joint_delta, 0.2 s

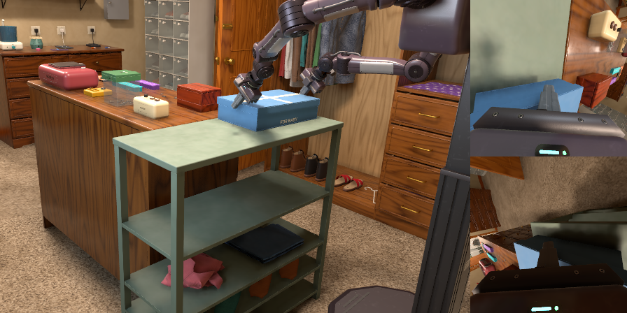R joints 23 10 -16 71 -3 -54 -68, 687 -208 982, 61 -6 -79, -79 3 -61, 0. L joints 68 30 -97 63 -30 -27 19, 707 194 985, 62 1 -78, 78 -4 62, 0. Torso joints 933. Base. Camera -475 1421 1362, 65 -68 -33, -71 -70 5

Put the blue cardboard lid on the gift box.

R504494494491501507502500 L494490500492506505500500 B500500500
